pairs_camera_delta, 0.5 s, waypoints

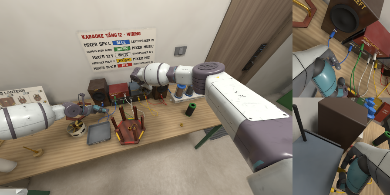R -21 -35 920, -28 63 73, 95 6 31, 2, tips 24 43 132, 27 74 135, 9 57 78. L -293 106 772, 91 20 37, 40 -10 -91, 15, tips 24 -33 133, 26 -83 135, 9 -54 93. Base. Head 0 45. Camera 741, 0 -71 -71

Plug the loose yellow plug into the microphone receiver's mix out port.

R: position x=+0 y=+1 z=+1 rotation rx=+0.1 ry=+0.1 rz=+0.0 grip=+13 thumb thumb_x=+1 thumb_y=-9 thumb_z=+1 index index_x=-1 index_y=+10 index_z=+0 middle middle_x=+0 middle_y=-1 middle_z=+7 | L: position x=+0 y=-1 z=+0 rotation rx=-0.1 ry=-0.5 rz=+0.2 grip=+1 thumb thumb_x=+0 thumb_y=+0 thumb_z=+0 index index_x=-1 index_y=+0 index_z=+0 middle middle_x=+0 middle_y=+0 middle_z=+0 | base forward=+0 left=+0 turn_left=+0.0 | head pan=-0.1 tilt=+0.0
